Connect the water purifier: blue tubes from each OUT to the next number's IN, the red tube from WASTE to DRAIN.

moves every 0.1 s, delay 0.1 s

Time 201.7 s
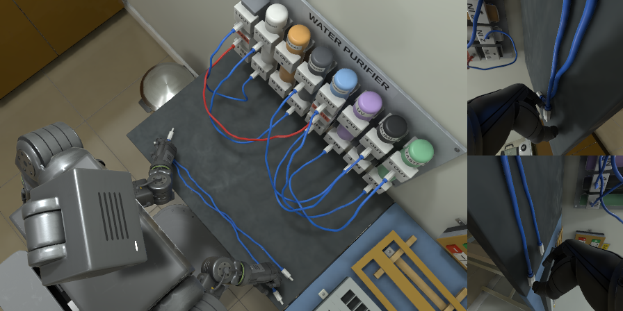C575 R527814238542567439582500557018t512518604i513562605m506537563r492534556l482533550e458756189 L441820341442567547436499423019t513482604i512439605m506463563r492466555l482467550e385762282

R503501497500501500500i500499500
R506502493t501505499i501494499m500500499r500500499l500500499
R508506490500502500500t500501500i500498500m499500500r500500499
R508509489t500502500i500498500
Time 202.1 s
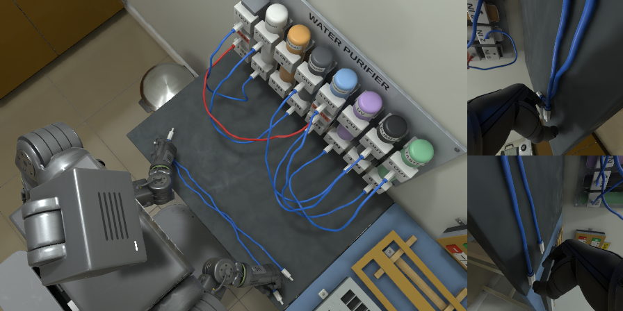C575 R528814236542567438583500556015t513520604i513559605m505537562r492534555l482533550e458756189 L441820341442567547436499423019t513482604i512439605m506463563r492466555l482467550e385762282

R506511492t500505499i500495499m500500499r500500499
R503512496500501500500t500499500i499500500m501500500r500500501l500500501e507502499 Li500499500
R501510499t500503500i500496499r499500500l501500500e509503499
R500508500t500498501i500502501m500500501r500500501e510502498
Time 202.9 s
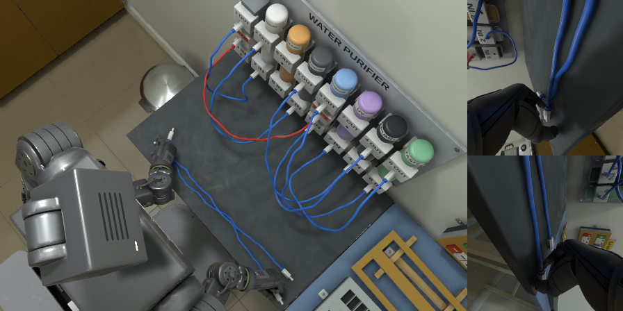C575 R530820234540567437584500554013t513521605i513557605m505536562r492534555l483533550e462757188 L441820341442567547436499423019t513482604i512438605m505463563r492466555l482467550e385762282

hold
hold
Li500501500
hold
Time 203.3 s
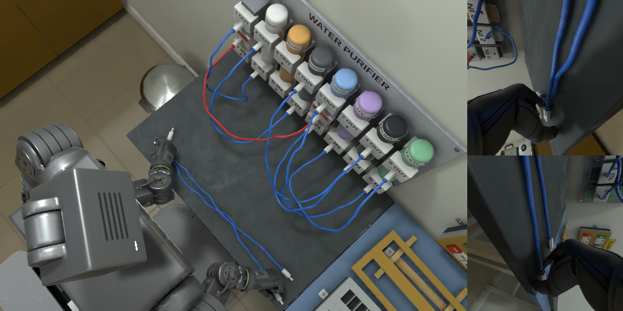C575 R530820234540567437584500554014t513520605i513558606m505536562r492534555l483533550e462757188 L441820341442567547436499423019t513482604i513438606m505463563r492466555l482467550e385762282

Rt500504500i500496500
Rt500507500i500494500
Ri500494500 Li500501499
Rt500506500i500493500
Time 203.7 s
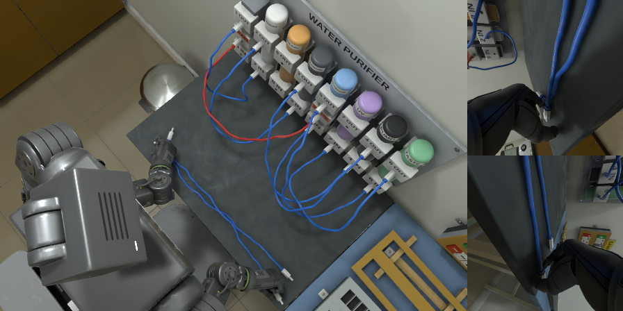C575 R530820234540567438584500554008t513524605i513554606m505536562r492534555l483533550e462757188 L441820341442567547436499423019t513482604i513438606m505463563r492466555l482467550e385762282

Rt500506500i501493500
Rt500502499i500497499
Rt501507497i501493497r500500499
Rt501511496i502489495m501500497r500500497l500500498
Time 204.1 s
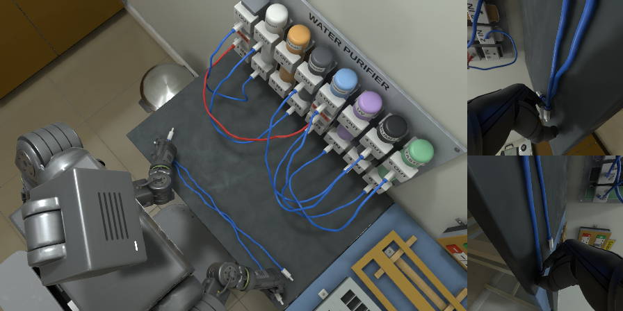C575 R530820234540567437584500554004t513526605i513551606m505536562r492534555l483533550e462757188 L441820341442567547436499423019t513482604i513439605m505463563r492466555l482467550e385762282

Rt501514495i502488495
Rt501513496i502488496l500500498
R500499501m500500497r500500498l500500498
Rr500500498
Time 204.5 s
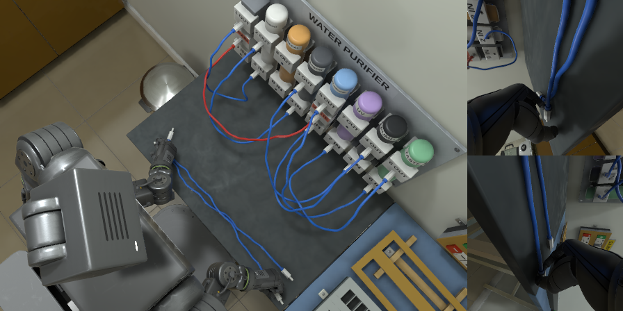C575 R530820234540567437584500554003t513527604i513550605m506536559r492534553l482533547e462757188 L441820341442567547436499423019t513482604i513439605m505463563r492466555l482467550e385762282

hold
Rm500500497r500500498l500501498 Li499500501
hold
hold
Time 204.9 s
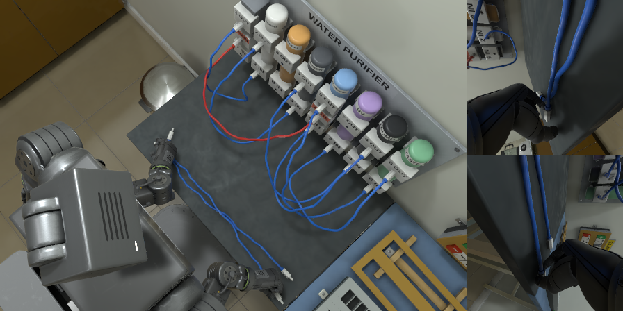C575 R530820234540567437584500554003t513527604i513550605m506537556r492534550l482534545e462757188 L441820341442567547436499423019t513482604i512439606m506463563r492466555l482467550e385762282

Rm500500498r500501498l500501498
hold
Lt500498500i501503499
R499499501m500501499r500501499 L501500500t500497500i501507499m500500499
R498499503 L502500500500501500500t501492499i502511498m500500497r500500498l500500499
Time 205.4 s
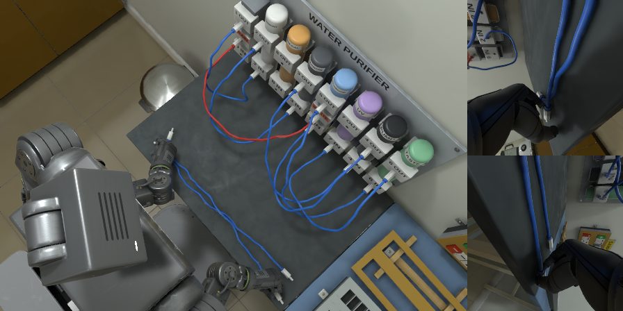C575 R530820234540567437584500554003t513527604i513550605m506537553r492535548l482535543e462757188 L441820341442567547436499423016t513481604i513441605m506463563r492466555l482467550e385762282

R496499504 L503500500t500499500i500501500m499500500r500499500l500500501
R496499504 L503500501500502500500i500497500m500500501r500500501
R496499504t502512496r499501499 L503500501500502500500i499494501r500500501l500500501
R497499504 L503500501
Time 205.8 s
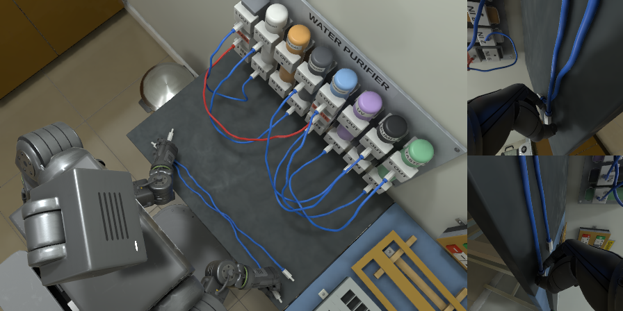C575 R529819235540567437584500554004t513527604i513550605m506538553r492535548l482535543e462757188 L442820341443567548435499424013t513479604i513443605m505463562r492466556l482467550e385762282

R498499503 L502500500500501500500
Li500498500
Li500499500
hold
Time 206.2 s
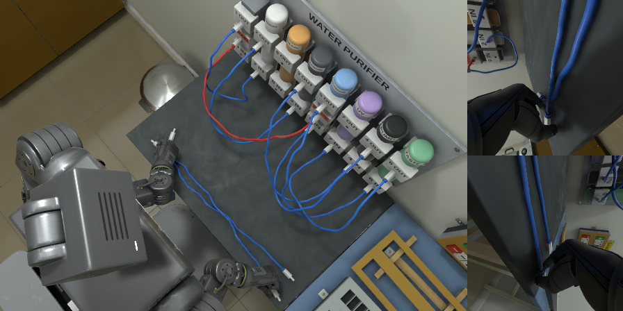C575 R528819236540567438584500554004t513528604i513550605m506538553r491536547l482535543e461757189 L443820341444567549434499425016t513480604i512440605m506463563r492466556l482467551e385762282

hold
hold
Li500501500
L501500501
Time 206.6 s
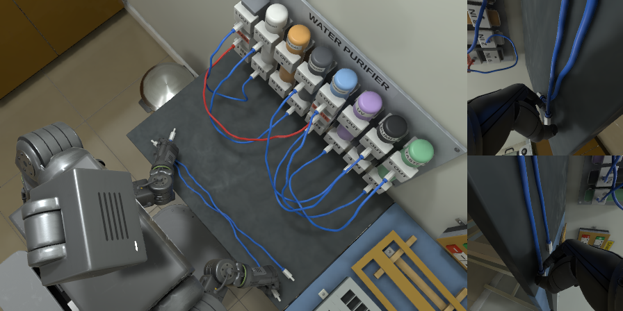C575 R528819236540567438584500554004t513528604i513550605m506538553r491536547l482535543e461757189 L443820341444567549434499425016t513480604i512440605m506463563r492466556l482467550e385762282

hold
Li500501500
hold
hold
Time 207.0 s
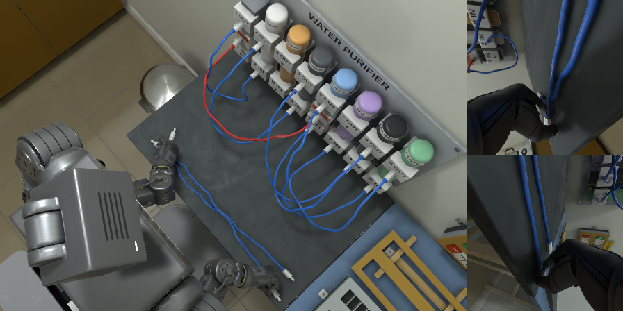C575 R528819236540567437584500554004t513528604i513550605m506538553r491536547l482535543e461757189 L443820342444567549434499425015t513480604i512441605m506463563r492466556l482467551e385762282

L500500501t500495500i501506500
hold
L501500502i501506500
Lt500496500i501506500
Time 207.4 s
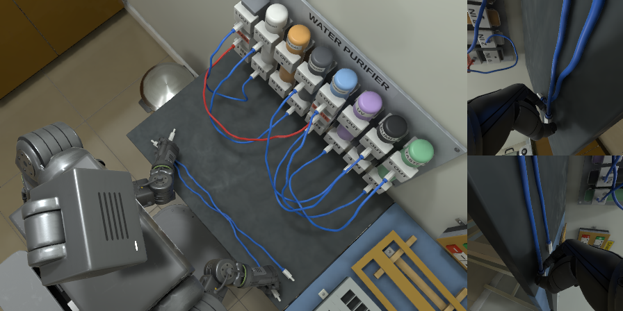C575 R528819236540567437584500554004t513528604i513550605m506538553r491536547l482535543e461757189 L443820342444567549434499425008t513476604i513447606m506463563r492466556l482467550e385762282

L501500502t499496500i500506500
Li500506500
Lt500497499i500505498
Lt501491498i502511497m500500498r500500499l500500498
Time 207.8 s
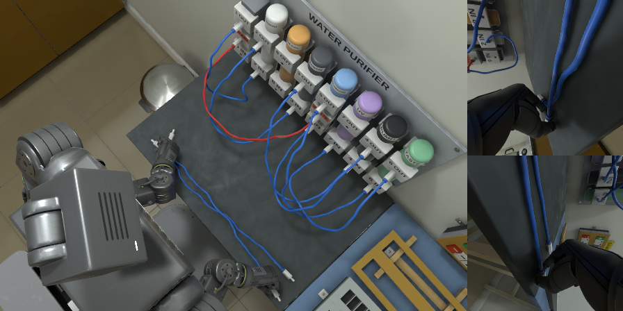C575 R528819236540567437584500554004t513528604i513550605m506538553r491536547l482535543e461757189 L443820342444567549434499425005t512474605i513450606m506463563r492466556l482467550e386762283

Lt502486496i503515495m500500497r500500497l501500498
Lt502485496i503515495
Lm500500497l501499498
Lm500500497r500500498l501500498
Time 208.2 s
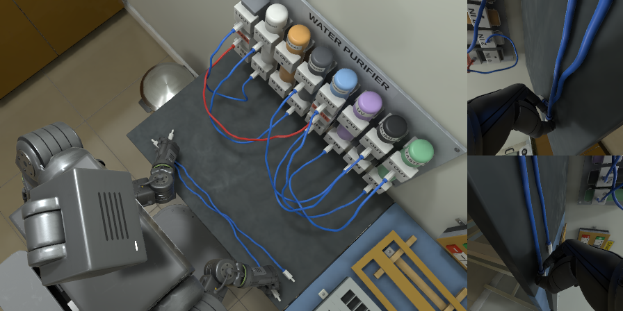C575 R528819236540567437584500554004t513528604i513550605m506538553r491536547l482535543e461757189 L443820342444567549434499425004t512473605i514451606m506463560r492466553l482467549e386762283

Lr500500498
R500499501 L501500500m500500497r500500498l500500498
R500495501501498499500 L501495501501502499500
R501489502502496497500 L502489501501503498500m500500498r500500498l500500498
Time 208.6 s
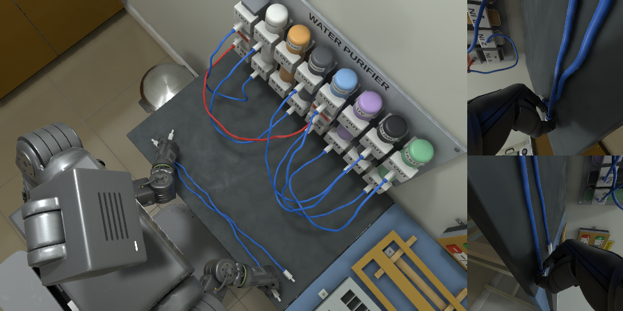C575 R528819236540567438584500554004t513528604i513550605m506538553r491536547l482535543e461757189 L443819342444567549434499425004t512473605i515451606m506463556r492466551l483467546e385762283

R502481503504494495500 L503482502503506497500m500500498r500500498l500500498
R502474503505492493500 L504476503503507497500
R503468504508490491500 L506475504503510498500e483495509
R503464505509488490500 L508476505502511499500m500499498r500499499l500499499
